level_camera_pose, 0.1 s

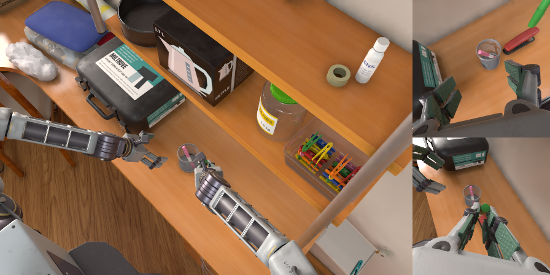R -9 1096 490, -10 78 62, 99 5 10, 16. L -191 1178 599, 54 78 31, 50 0 -87, 97. Camera 2095, 0 87 48, 100 1 0
R498774373490578562599505510016 L452795400554578531550500413097

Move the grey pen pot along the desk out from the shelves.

R492774384491579561600505508009 L445792399554578531549500413097
